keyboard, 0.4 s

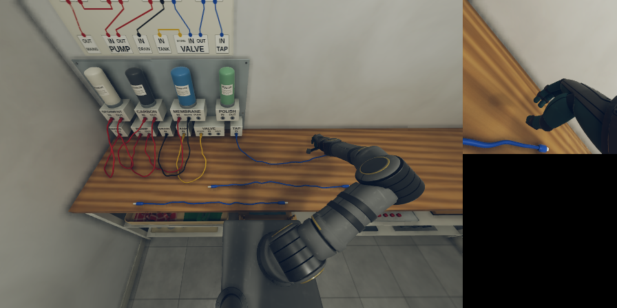R 456 640 557, 20 96 21, 13 -24 96, 27, tips 13 20 104, 20 59 105, 5 59 106. Base. Head 0 52. Camera 1538, 0 79 61, 100 0 0

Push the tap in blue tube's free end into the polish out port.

> d81 f13 s2 k2 q13 l8
